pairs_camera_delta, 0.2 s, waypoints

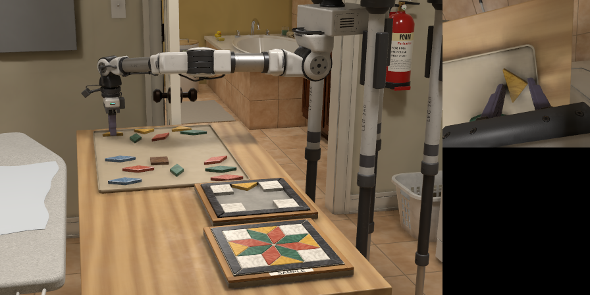R -376 -60 2353, 0 96 29, -24 -28 93, 43. Base. Camera 655, 0 -96 -29

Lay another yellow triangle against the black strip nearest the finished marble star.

position x=+0 y=+0 z=+0 grip=-12
